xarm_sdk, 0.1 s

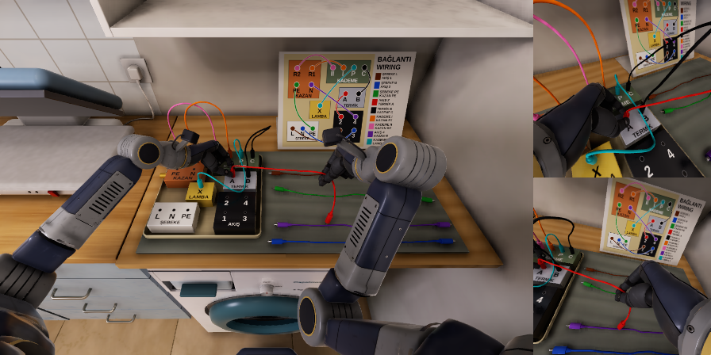R 483 -132 1034, 10 38 -92, 97 -25 0, 0, tips 14 41 126, 18 50 125, 6 45 62, -10 43 56, -22 42 51. L 568 102 972, -9 -60 -80, -98 17 -2, 0, tips 15 -38 123, 16 -58 125, 6 -45 63, -10 -43 56, -22 -42 51. Base. Head 0 48. Camera 112 1 1455, 67 0 -75, 0 -100 0
right.set_servo_cartesian([483.2, -132.5, 1034.5, 179.7, -23.0, 75.6])
right.set_gripper_position(0)
right.move_thumb(14.2, 41.1, 125.7)
right.move_index(17.6, 50.3, 125.4)
right.move_middle(6.1, 44.9, 62.5)
right.move_ring(-10.3, 43.3, 56.0)
right.move_little(-21.9, 41.6, 50.9)
left.set_servo_cartesian([567.9, 102.2, 972.4, -178.6, -37.2, -100.9])
left.set_gripper_position(0)
left.move_thumb(15.0, -37.5, 123.1)
left.move_index(15.9, -57.8, 124.9)
left.move_middle(6.2, -45.3, 62.8)
left.move_ring(-9.9, -42.9, 55.7)
left.move_little(-21.8, -41.6, 51.1)
base.move(0.0, 0.0, 0.0)
head.move(0.0, 48.1)

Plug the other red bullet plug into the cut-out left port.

right.set_servo_cartesian([483.8, -149.7, 1034.3, 179.8, -15.2, 75.5])
right.move_thumb(16.0, 54.1, 122.2)
right.move_index(19.0, 38.4, 121.0)
right.move_middle(6.1, 44.9, 62.4)
right.move_ring(-10.8, 43.7, 55.4)
right.move_little(-21.5, 41.5, 50.9)
left.set_servo_cartesian([568.1, 102.4, 970.5, -178.7, -37.1, -100.8])
left.move_thumb(16.8, -63.6, 111.1)
left.move_index(21.8, -29.5, 111.0)
left.move_middle(6.2, -45.5, 63.0)
left.move_ring(-10.0, -43.2, 55.4)
left.move_little(-21.2, -40.8, 51.4)
base.move(-0.1, 0.0, 0.0)
